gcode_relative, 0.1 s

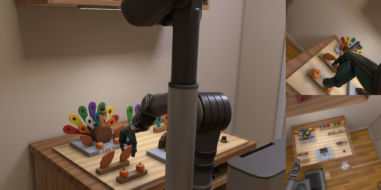R 410 -78 1005, 3 0 -100, 100 2 3, 28, tips 13 11 105, 13 67 105, 5 37 62. Base. Camera -455 576 1464, 75 -62 -23, -63 -77 2

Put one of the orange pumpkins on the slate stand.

G91 G1 X0.3 Y1.0 Z-13.7 A0.0 B0.0 C0.0 S27.9
